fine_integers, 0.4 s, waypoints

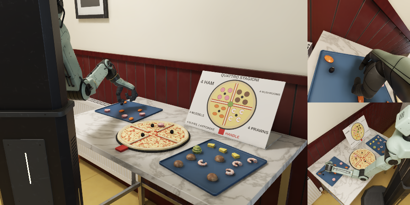R 663 -202 905, 0 0 -100, 30 -95 0, 15, tips 22 32 129, 23 81 130, 8 52 89, -13 49 79. Base. Camera -917 -423 1390, 96 4 -29, 3 -100 -1
66302,-20177,90469,31038,4821,-80,1533,2206,3185,12860,2318,8057,13020,820,5199,8916,-1349,4867,7934,0,0,0

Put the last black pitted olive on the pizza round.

73371,-15544,88638,31045,4684,54,1557,2211,3147,12868,2320,8063,13016,822,5213,8842,-1344,4858,7873,1,2,3
